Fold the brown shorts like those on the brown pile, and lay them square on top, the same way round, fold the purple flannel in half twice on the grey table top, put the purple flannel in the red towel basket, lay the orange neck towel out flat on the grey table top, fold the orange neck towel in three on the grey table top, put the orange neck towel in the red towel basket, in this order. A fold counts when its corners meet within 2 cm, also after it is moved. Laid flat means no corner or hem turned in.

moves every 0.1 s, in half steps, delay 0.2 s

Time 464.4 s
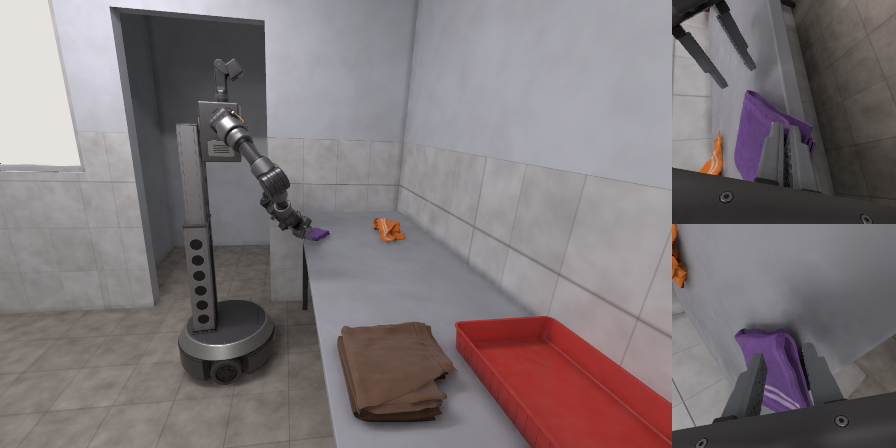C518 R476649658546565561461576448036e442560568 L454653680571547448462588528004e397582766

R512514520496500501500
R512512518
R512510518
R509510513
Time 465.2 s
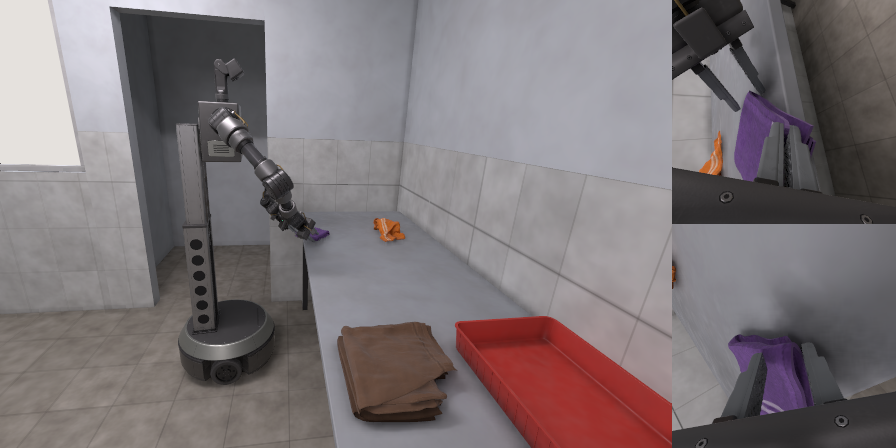C518 R481654665545567559460574446036e445564577 L454653680571547448462588528004e397582766

hold
hold
hold
R500498500500500500491
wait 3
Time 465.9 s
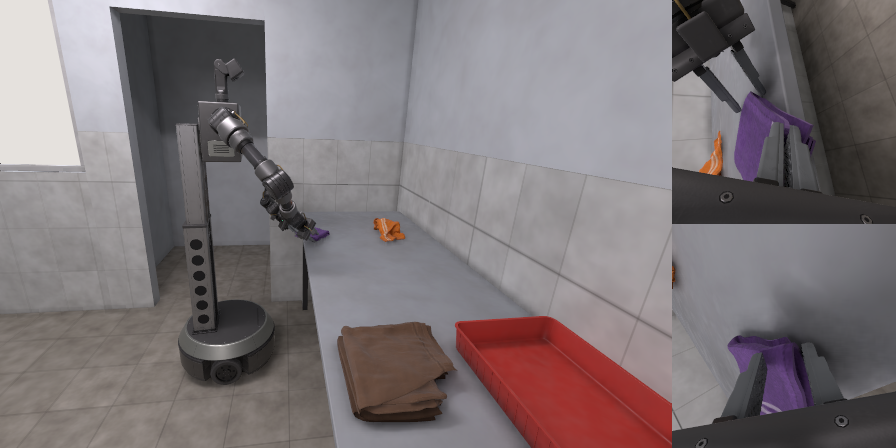C518 R481654665545567559460574446036e445564577 L454653680571547448462588528004e397582766

hold
hold
R500500500500500500490
hold
hold
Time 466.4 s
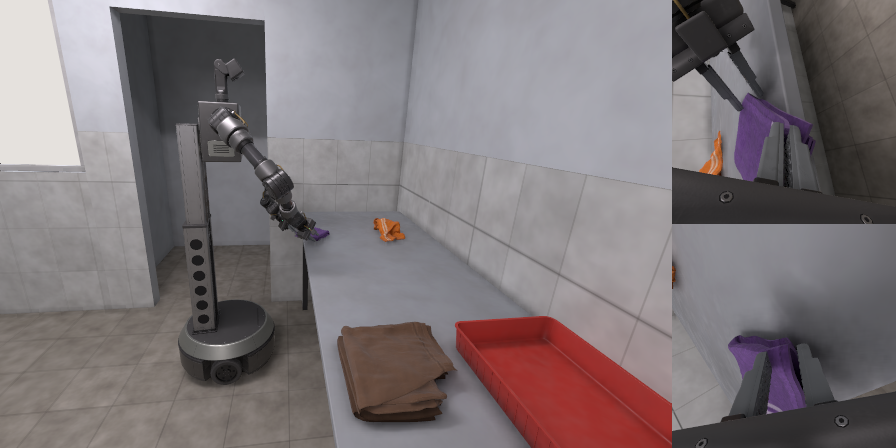C518 R481654665545567559460574446020e445564577 L454653680571547448462588528004e397582766

hold
R500500500500500500492
hold
R498498500
hold
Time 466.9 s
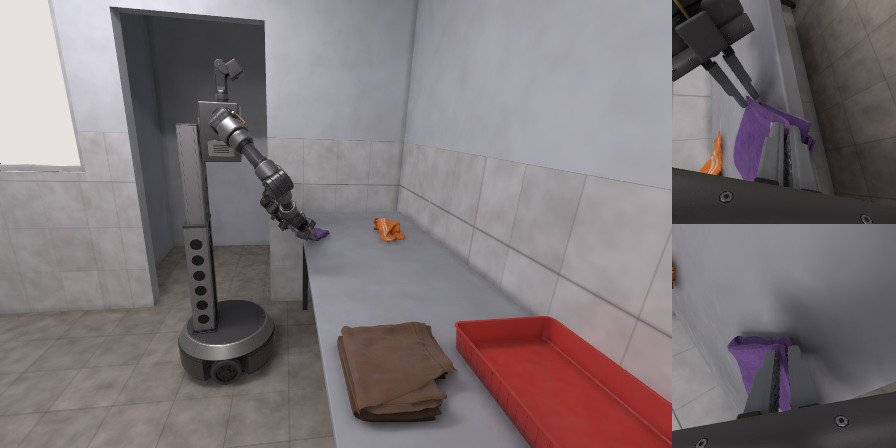C518 R481654665545567559460574446008e445564577 L454653680571547448462588528004e397582766

R500498500500500500495
hold
hold
hold
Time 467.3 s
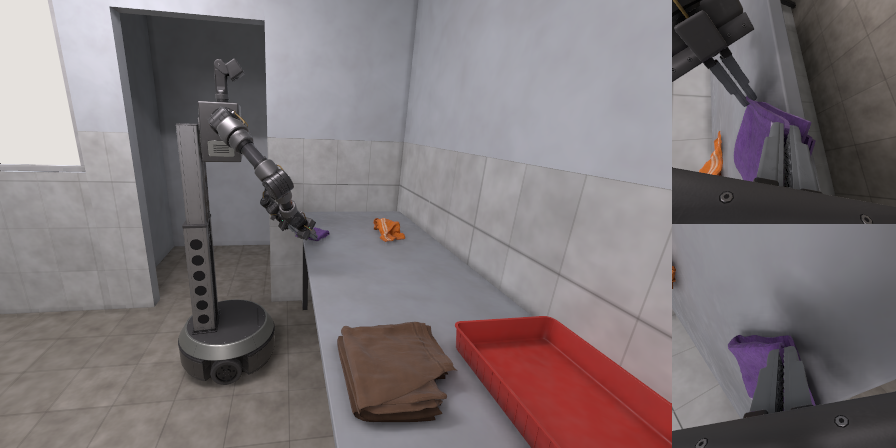C518 R481654665545567559460574446003e445564577 L454653680571547448462588528004e397582766

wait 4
R500498500 L500498500
R500496500
R500490500 L500494500
R500486502 L500494500
R500484502 L500492502
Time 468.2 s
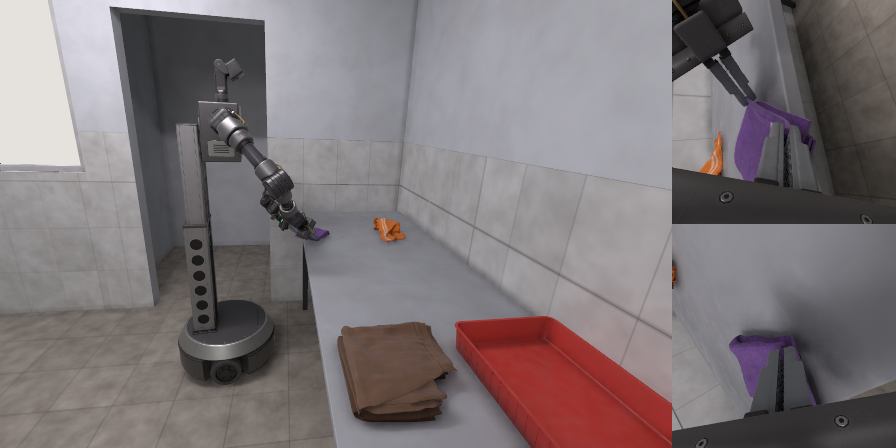C518 R481653665545567559460574446003e445564577 L454653680571547448462588528004e397582766

R501488504 L500494502
R503492505 L503496504
R504496507 L505498505
R506498511 L506500507
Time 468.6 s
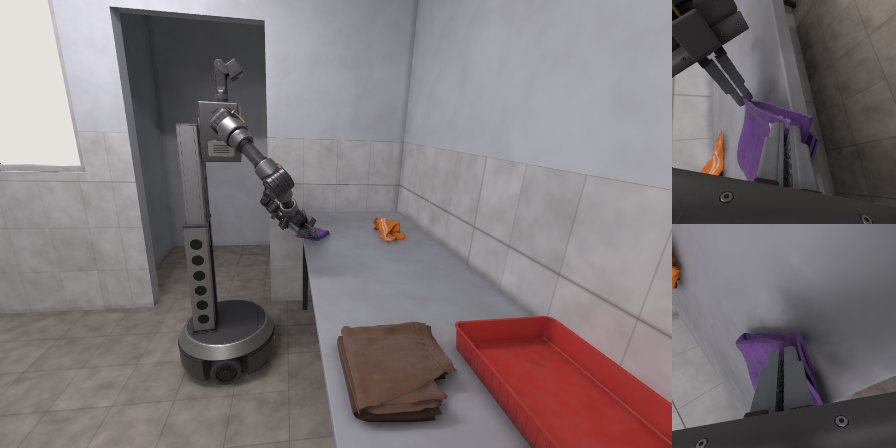C518 R481651665545567559460574446003e445562576 L454651680571547448462588528004e397582767

R509500513 L506500509
R511498516 L506500509
R511498514 L506500509
R508498511 L503500505
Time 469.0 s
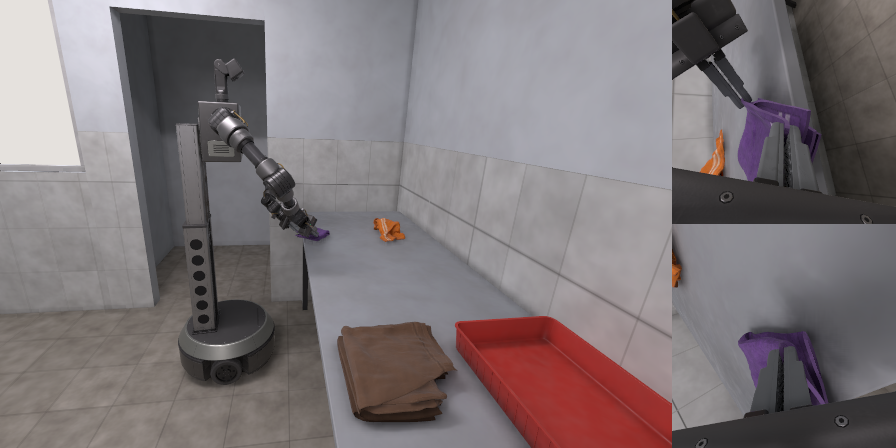C518 R483650667545567559460574446003e446562577 L456651681571547448462588528004e397581768

R506500507 L503500504
hold
hold
hold
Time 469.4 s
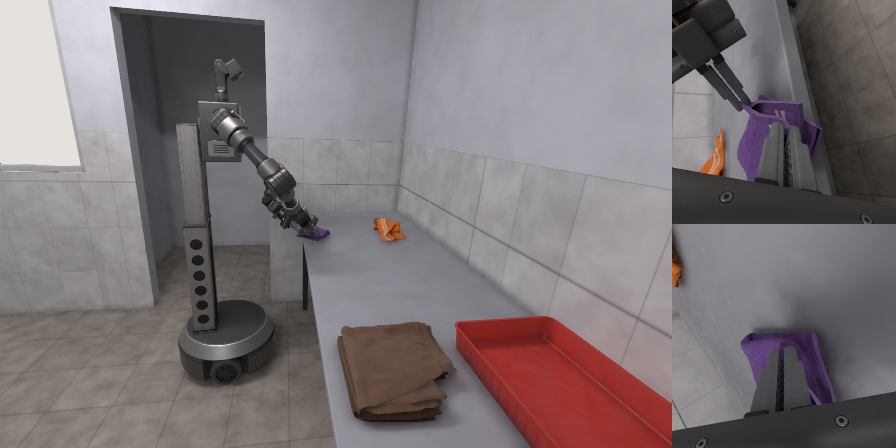C518 R484650669545567559460574446003e447562579 L456651682571547448462588528004e398581768

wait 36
R500500498
R497502496
R495506495
R493508493
R494506493
R496504493
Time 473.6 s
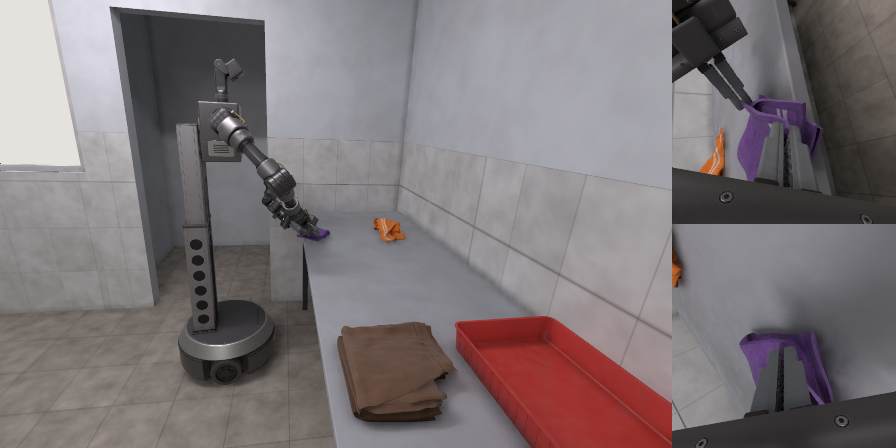C518 R484651668545567559460574446003e447563579 L456651682571547448462588528004e398581768

R497502496
hold
hold
hold
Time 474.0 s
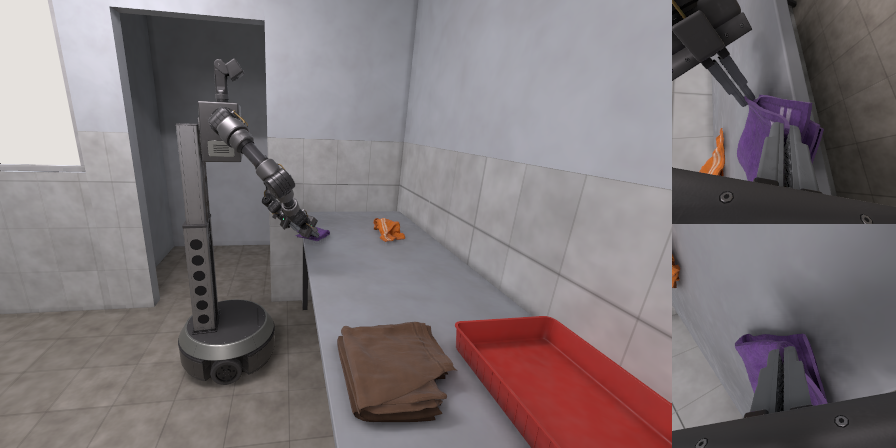C518 R483652667545567559460574446003e446563578 L456651682571547448462588528004e398581768

R500498502500500500510
R503496504500500500513
R503494505
R503494505
hold
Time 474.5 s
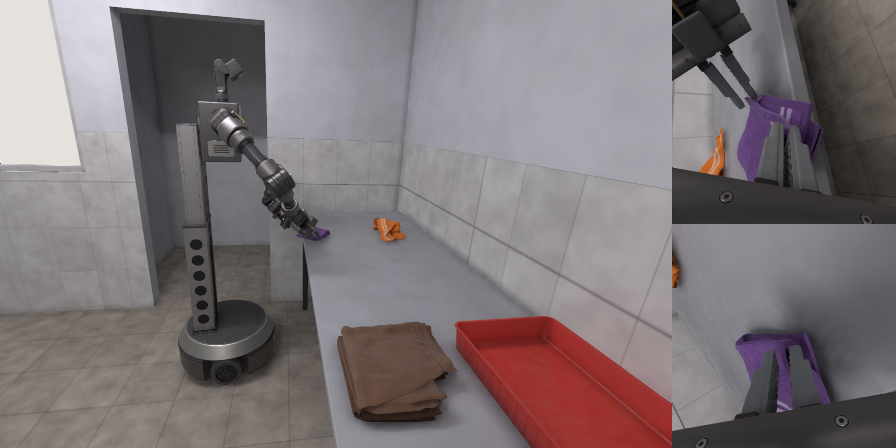C518 R483651668545567559460574446016e446563578 L456651682571547448462588528004e398581768

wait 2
R499498496
R498496492
R495492485e502488487
R490490482
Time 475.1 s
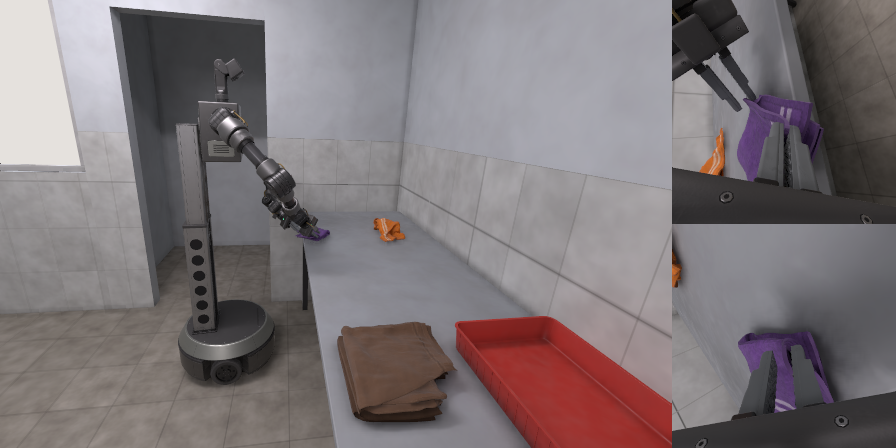C518 R483651668545567559460574446016e446563578 L456651682571547448462588528004e398581768

R483490479502500500500
R476494482504500497500
R469496488505500495500
R464498495509500492504
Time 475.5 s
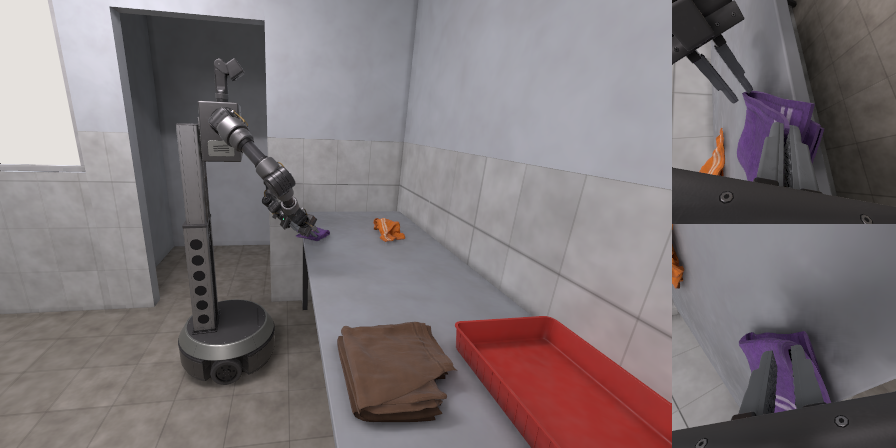C518 R482649665545567560460574447016e446561575 L456651682571547448462588528004e397581768

R457500499511500492500
R453502499513500491500
R447502499513500491500
R443504499513500491500
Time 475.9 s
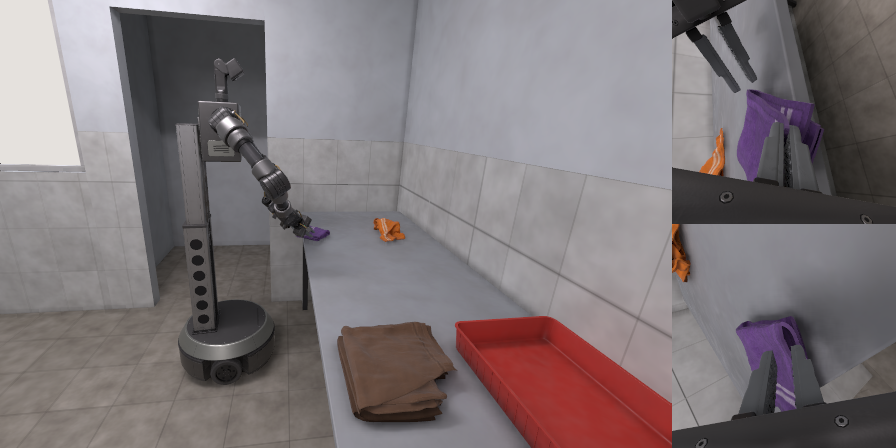C518 R475649663547562563463579450016e441564572 L456651682571547448462588528004e397581768

R437508501511500492500e463532497
R431512504511500492500e460534504
R432514506511500492500
R438512506509500494506
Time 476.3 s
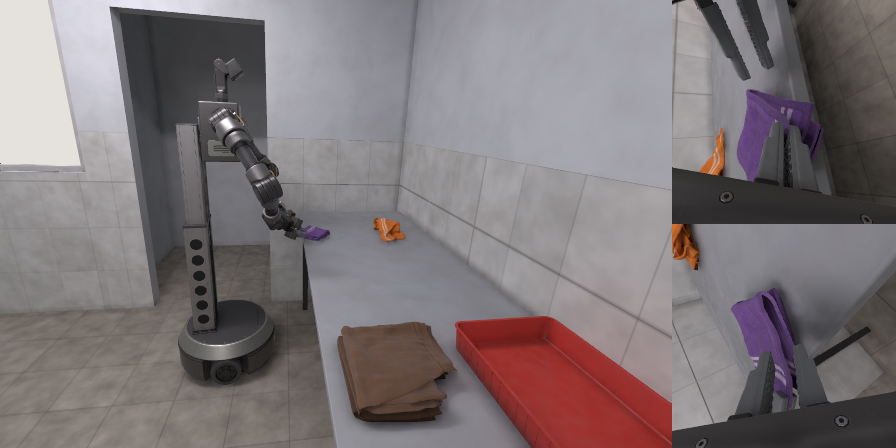C518 R464649663550554567468584457020e434569570 L456651682571547448462588528004e398581768

R452510506507500494500
R468506504
R484504503
R496502501
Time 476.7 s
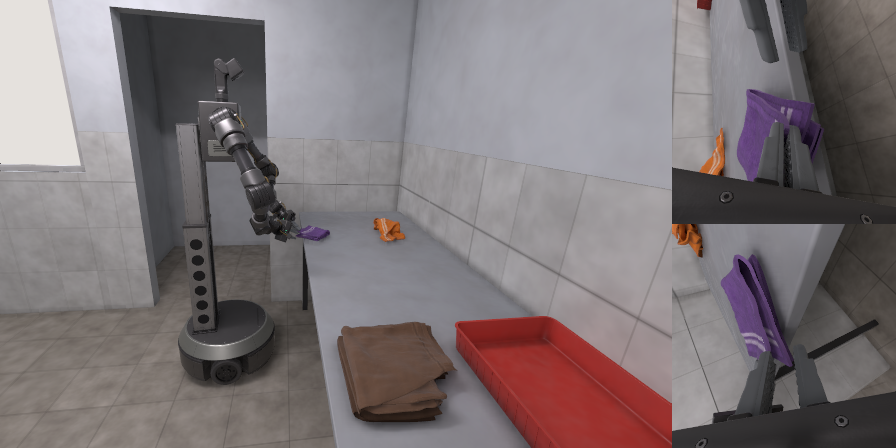C518 R452652664552548570471588462022e426576571 L456651682571547448462588528004e397581768

hold
hold
hold
hold
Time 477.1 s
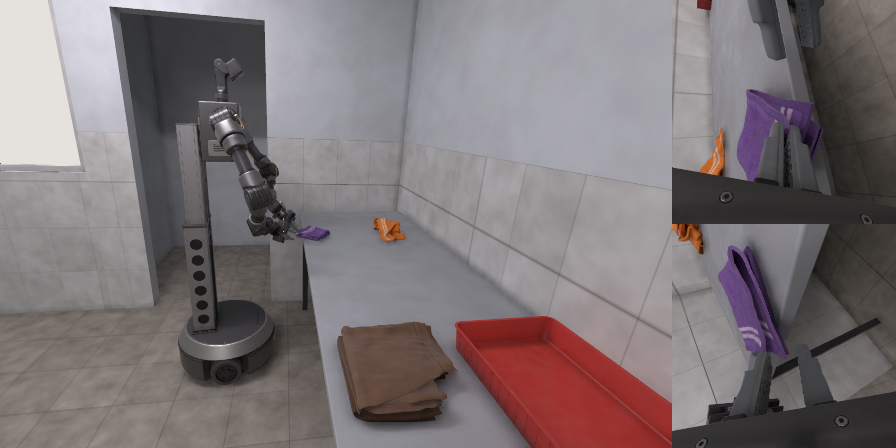C518 R450652664553547571472588462026e425577572 L456651682571547448462588528004e397581768

hold
R503502504500498500500 L500498502
R506504509
R509506516500494500500 L500496502
R513506522500492500500 L500494500
R518508527500490500500 L500492502
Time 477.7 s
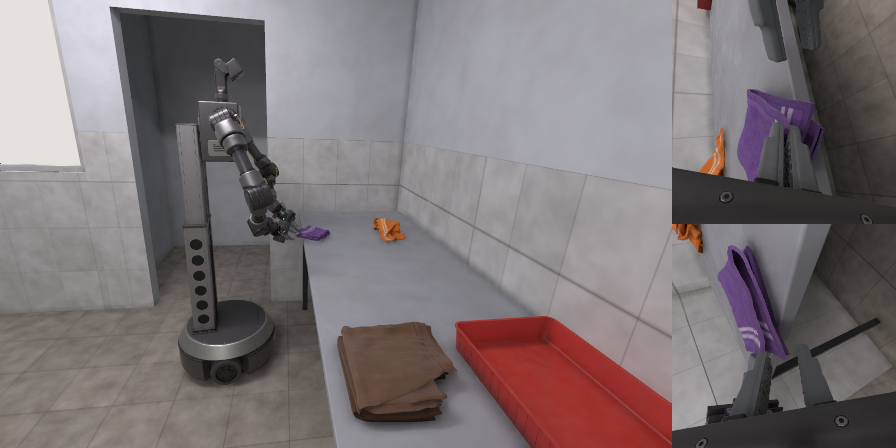C518 R451653665552547571472588462026e425577572 L456651682571547448462588528004e398581768

R519510531500488500500 L502490502
R518510529500488500500 L502488502
R515510525500490500500 L502488502e511492506
R513508522500492500500 L500488502
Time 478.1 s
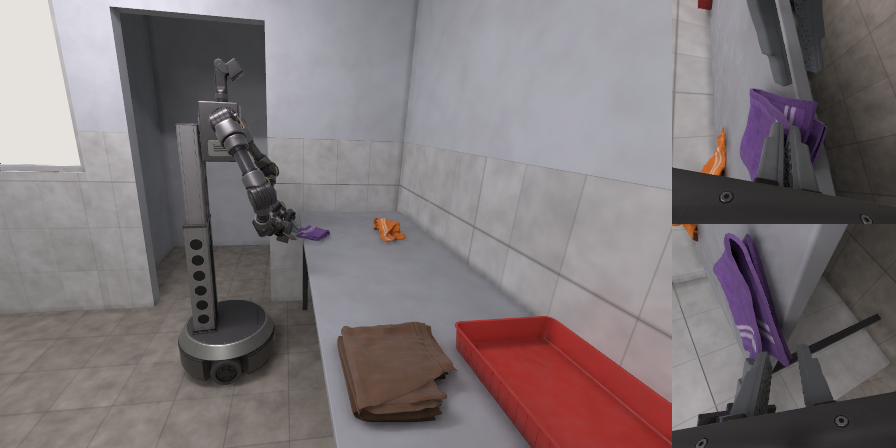C518 R454654670548547574475588461026e428577576 L457650683571547448462588528004e398580769

R510508520 L501488504
R509506516 L502488502
R507504515 L502490502
R504502509 L500494502
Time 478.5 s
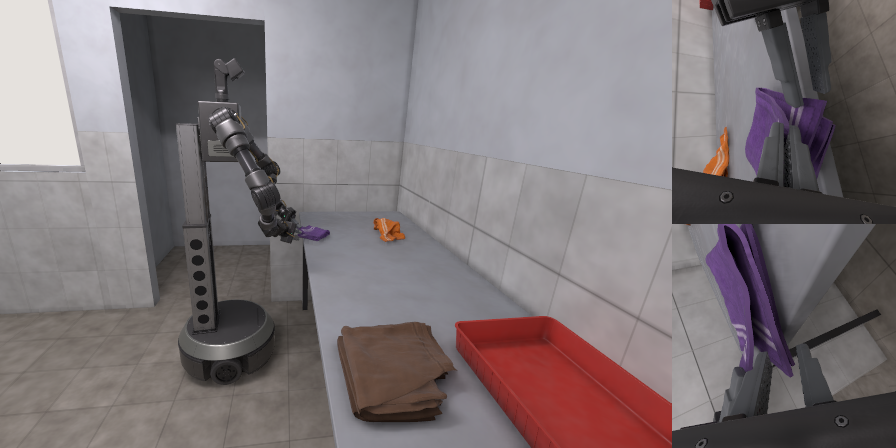C518 R457656674544547577477588459026e431577580 L457647683571547448462588528004e399579771

R503502505 L500496502
hold
L500498500
hold
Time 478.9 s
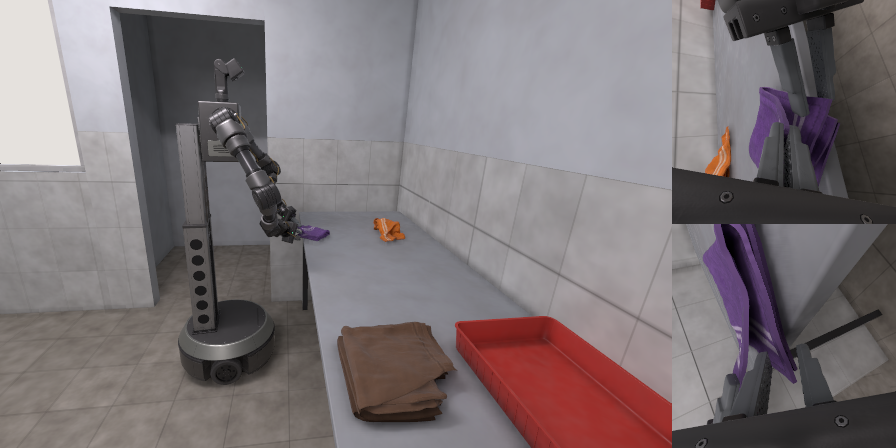C518 R458657676544547577477588459026e431578582 L457646683571547448462588528004e400578772

hold
R500498500500500500491
hold
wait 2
R500500500500500500492
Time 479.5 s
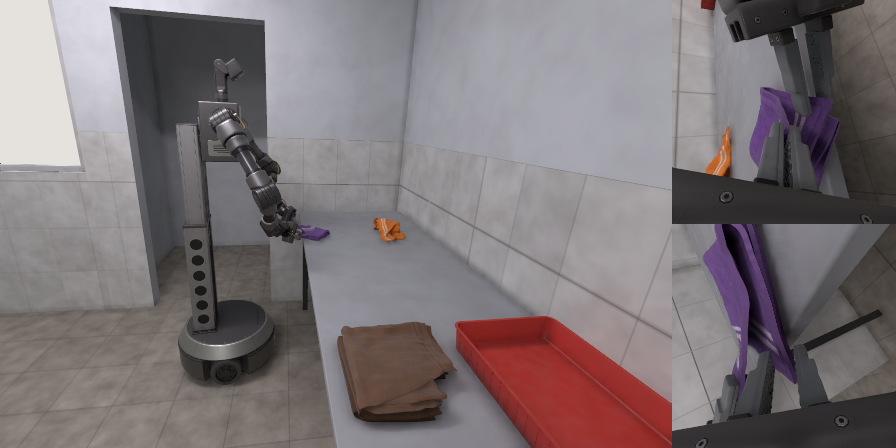C518 R458657677544547577477588459017e431578582 L457646683571547448462588528004e400578772

hold
hold
hold
R500498500500500500495
hold
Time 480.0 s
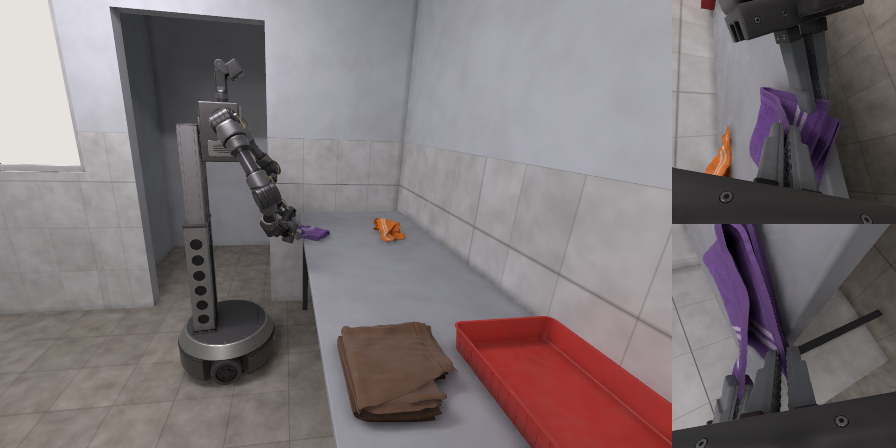C518 R458657677544547577477588459008e431578582 L457646683571547448462588528004e400578772

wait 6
R498498500
R498496500
R500490500
R500486502
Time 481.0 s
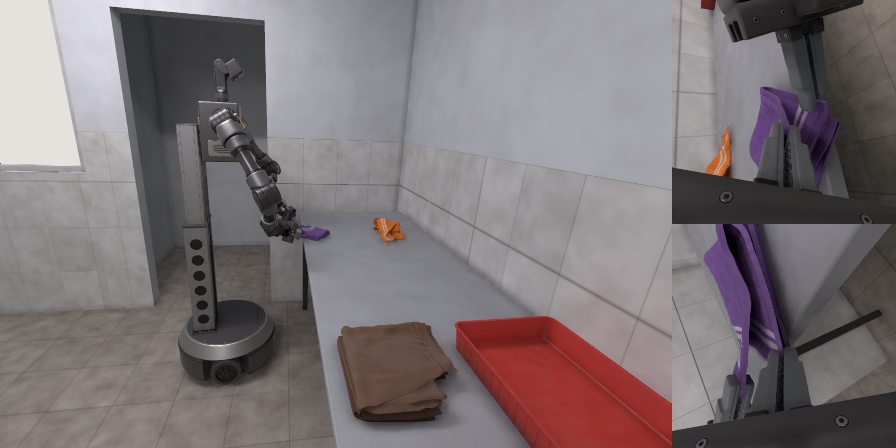C518 R458656677544547577477588459003e431578581 L457646683571547448462588528004e400578772

R501486504
R502490508
R502494510
R503496514e509500513
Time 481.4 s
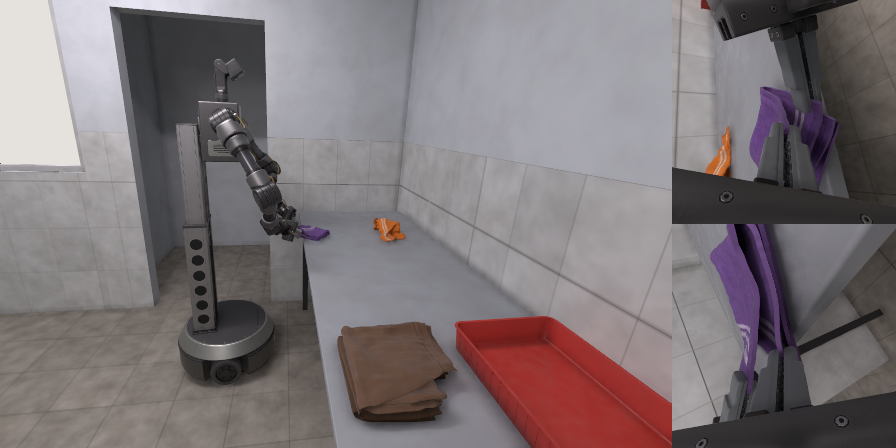C518 R458654677544547577477588459003e432577580 L457646683571547448462588528004e400578772

R503498516
R506498517
R504500518
R504500518
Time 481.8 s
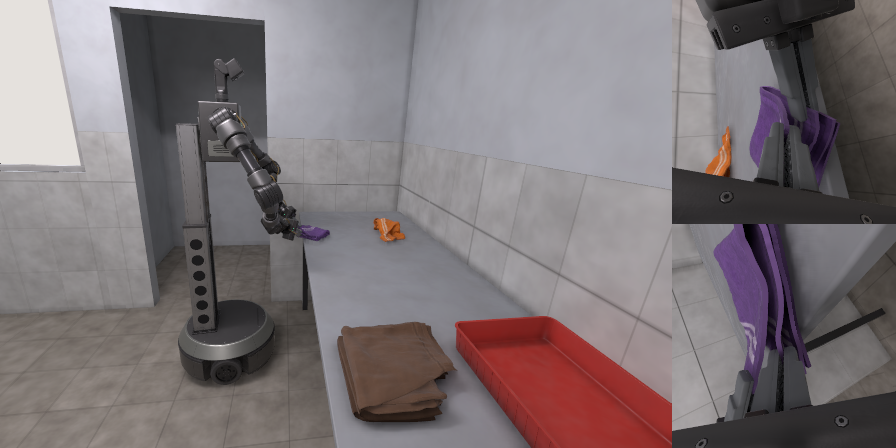C518 R458653679544547577477588459003e433577582 L457646683571547448462588528004e400578772

R503500514
R502498510
hold
R500500502
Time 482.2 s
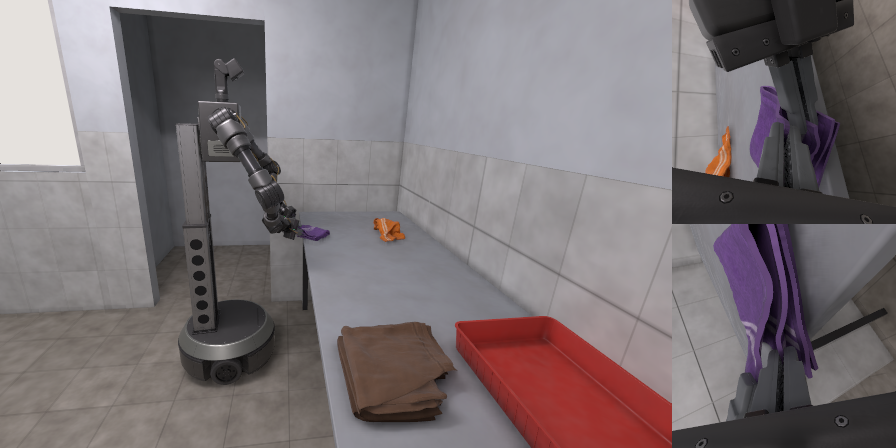C518 R459653682544547577477588459003e434577585 L457646683571547448462588528004e400578772

hold
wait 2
R500498500500500500510
R500496502500500500511
R500494502
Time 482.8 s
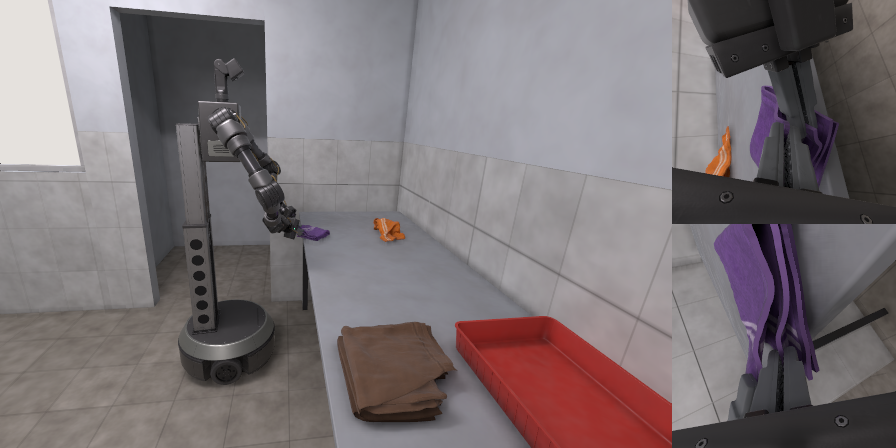C518 R459653683544547577477588459003e434577585 L457646683571547448462588528004e400578772

R501490506
hold
hold
hold
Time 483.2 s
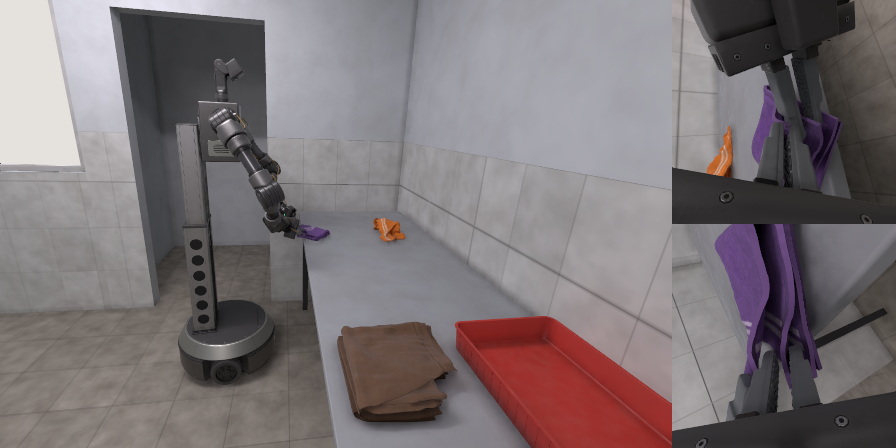C518 R459653683543547577477588459012e434577585 L457645684572546448463589527004e400578772

R500494500
R498492498
R494492491
R491492486
R487492478
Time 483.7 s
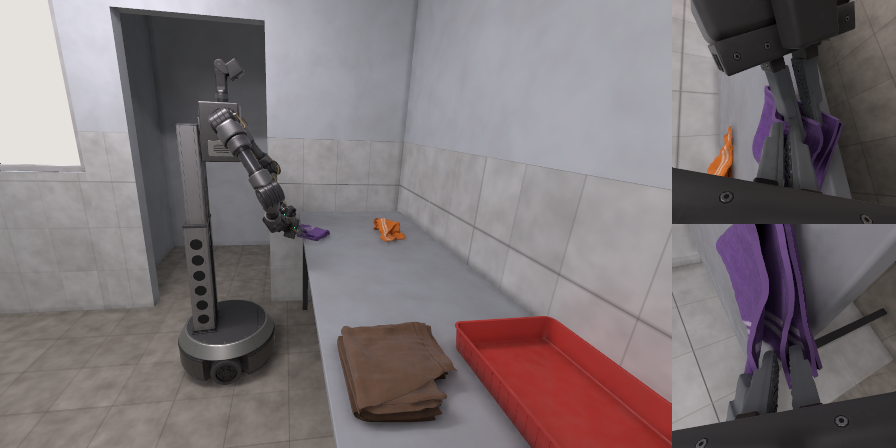C518 R459653683544547577477588459012e434577584 L457645683572546447463589527004e400578772

R485494475500500500513
R484498471
R484500473
R485502475
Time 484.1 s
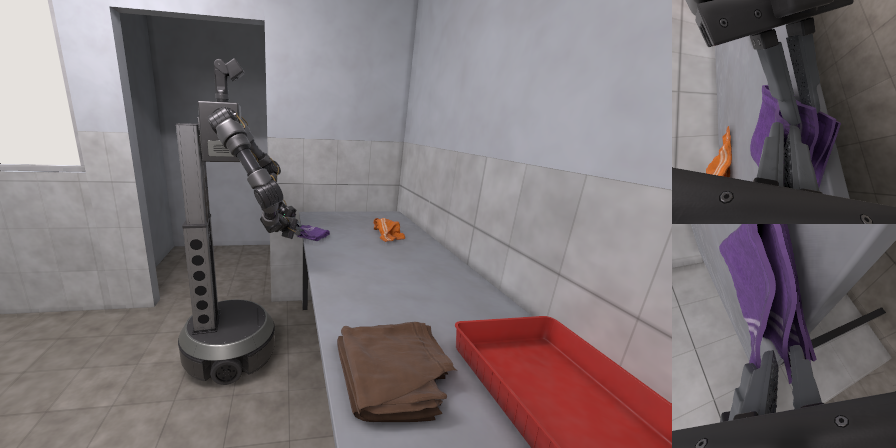C518 R457651679544547577477588459015e433576581 L457646683571547448462588528004e400578772

R487502478502500500510
R489502486
R494502489
hold
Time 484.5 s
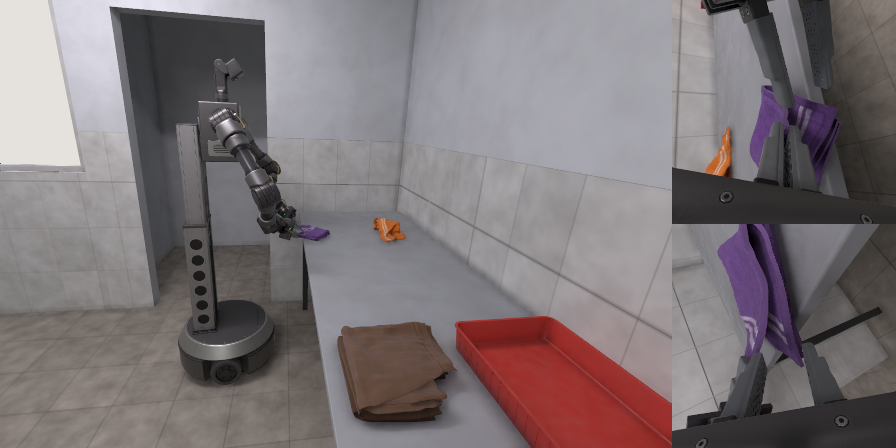C518 R454651674544547577477588460036e432575577 L457646683571547448462588528004e400578772

hold
hold
R501500496 L500502498
R502500491 L497504496
R505500483500498500500 L494508493
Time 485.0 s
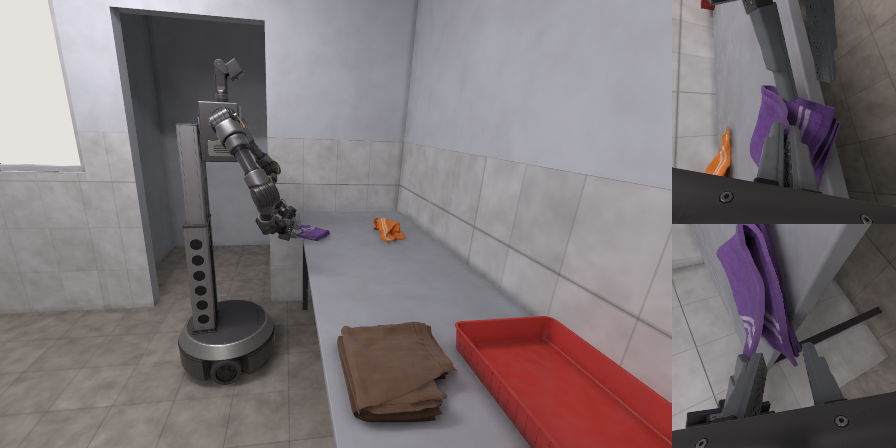C518 R454652673544546577477589460036e431576576 L457646683571547448462588528004e400578772

R506498480500496500492e512486489 L492514491
R509500482500494500500 L492518489
R511502492 L492520489
R511508504 L492520489
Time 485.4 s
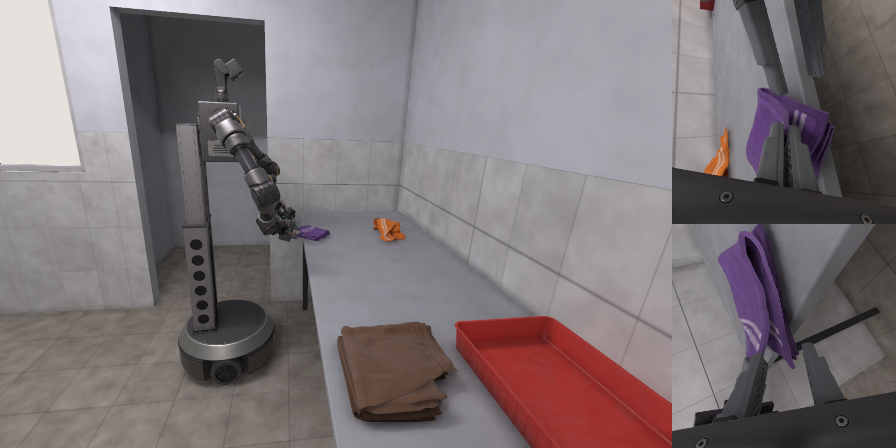C518 R455651670543546578478589459036e431574574 L456648682571547448462588528004e399579770

R511510516 L490520492
R511514524 L493516493
R509514525 L497510496
R510512520 L499506496
